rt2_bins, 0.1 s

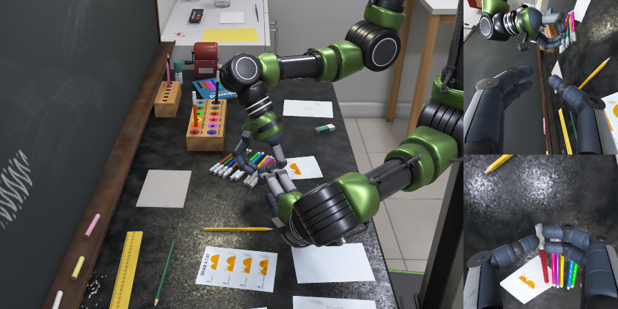R 419 76 60, 10 17 -98, 95 -31 4, 4, tips 0 -10 129, 12 10 130, -12 11 130. L 376 263 157, 46 -87 -15, -13 10 -99, 22, tips 0 20 146, 12 -19 147, -12 -18 146. Base. Camera 326 1044 734, 13 -83 -54, -99 -14 -2

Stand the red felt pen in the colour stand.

0 134 121 138 145 118 117 255 128 128 128 128 128 128 128 128 128 128 128 128 128 128 128 211 128 128 128 128 128 128 128 128 128 128 128 128
